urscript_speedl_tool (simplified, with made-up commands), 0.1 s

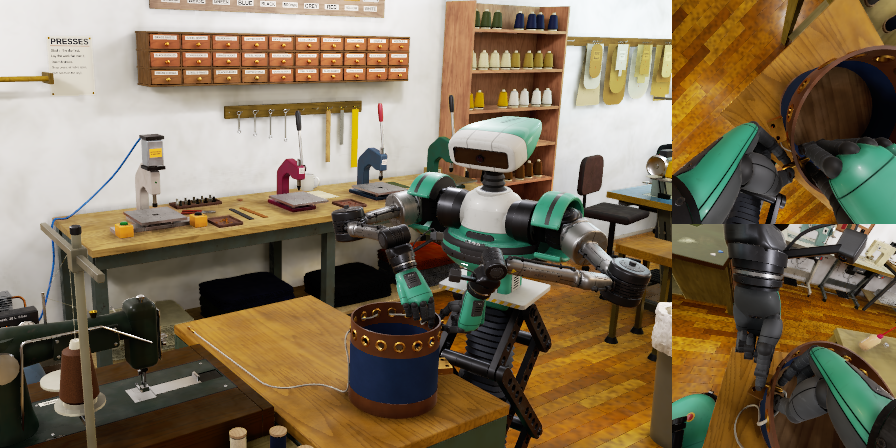R 238 668 1630, 24 94 23, 23 18 -96, 6, tips 16 32 124, 16 61 126, 7 45 63, -10 43 56, -22 41 51. L 274 672 1636, -51 46 73, -15 -88 45, 0, tips 15 -37 124, 16 -56 125, 7 -45 63, -10 -43 56, -22 -41 51. Base. Camera 1708, 0 25 97, 100 -2 0

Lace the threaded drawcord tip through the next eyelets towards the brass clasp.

right: speedl(in_tool([-0.015, 0.004, -0.024, 0.00, 0.00, 0.00]), a=5)
right: rq_move(237)
right: set_thumb([0.000, 0.000, 0.000])
right: set_index([0.000, 0.000, 0.000])
right: set_middle([0.000, -0.005, 0.016])
right: set_ring([0.000, 0.000, 0.000])
right: set_little([0.000, 0.000, 0.000])
left: speedl(in_tool([-0.059, -0.002, -0.015, 0.00, 0.00, 0.00]), a=5)
left: rq_move(254)
left: set_thumb([0.000, 0.000, 0.000])
left: set_index([0.000, 0.000, 0.000])
left: set_middle([0.000, 0.000, 0.000])
left: set_ring([0.000, 0.000, 0.000])
left: set_little([0.000, 0.000, 0.000])
set_base([0.000, 0.000, 0.00])
